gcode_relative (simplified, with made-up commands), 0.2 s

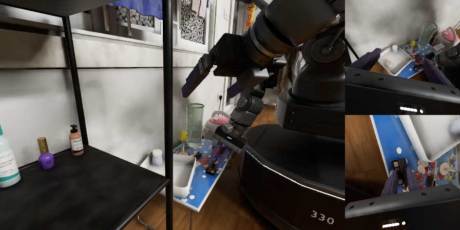R 331 261 185, 36 18 -92, 92 8 38, 23. L 266 468 499, 72 -41 -56, -54 -84 -7, 110. Camera 95 827 553, 59 -76 -28, -79 -62 0

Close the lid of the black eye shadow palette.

T1 G91 G1 X-3.3 Y-0.3 Z4.5 A3.5 B4.0 C1.1 S25.9
